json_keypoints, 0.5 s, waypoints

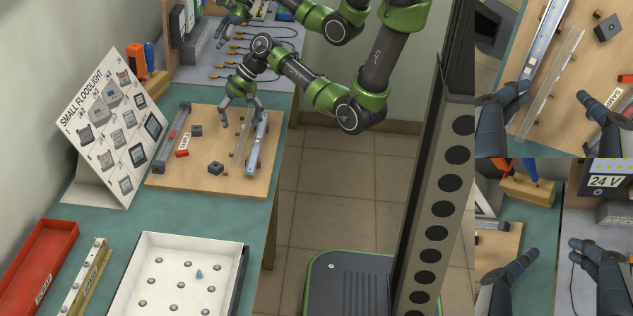R 600 -359 181, 52 10 -85, 18 -98 0, 44, tips 0 -31 145, 12 30 146, -12 30 146. L 472 -13 95, 0 8 -100, 93 38 3, 70, tips 0 44 146, 12 -42 147, -12 -43 147. Base. Camera 226 1437 1062, 14 -79 -60, -99 -17 0
{"right": {"points": [537.1, -370.1, 282.6, 593.9, -327.1, 180.8, 605.4, -390.3, 180.8], "thumb": [0.0, -31.1, 145.0], "index": [11.5, 30.3, 146.3], "middle": [-11.5, 30.1, 146.3]}, "left": {"points": [471.6, -22.5, 214.1, 513.8, 3.8, 96.0, 430.5, -30.1, 93.0], "thumb": [0.0, 44.4, 145.9], "index": [11.5, -42.5, 146.7], "middle": [-11.5, -42.9, 146.8]}, "base": [0.0, 0.0, 0.000]}

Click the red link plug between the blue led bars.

{"right": {"points": [537.1, -370.1, 282.6, 593.8, -327.0, 180.8, 605.4, -390.3, 180.8], "thumb": [0.0, -31.4, 145.0], "index": [11.5, 30.4, 146.2], "middle": [-11.5, 30.2, 146.2]}, "left": {"points": [554.5, 28.3, 217.0, 570.1, 58.6, 97.4, 534.8, 3.7, 96.7], "thumb": [0.0, 31.8, 145.9], "index": [11.5, -29.5, 146.8], "middle": [-11.5, -30.0, 146.8]}, "base": [-0.1, 0.0, 0.000]}
